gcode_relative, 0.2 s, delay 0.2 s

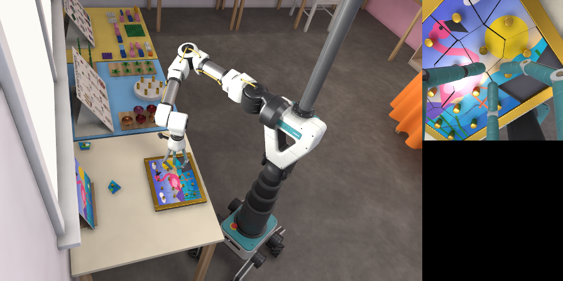R 302 -366 57, -1 2 -100, -99 15 1, 22, tips 0 -18 199, 15 9 200, -15 9 200. Base. Camera 1061 311 1328, -58 -39 -72, -67 72 16

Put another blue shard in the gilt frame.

G91 G1 X24.9 Y-45.1 Z0.3 A0.8 B-0.1 C-18.3 S22.0
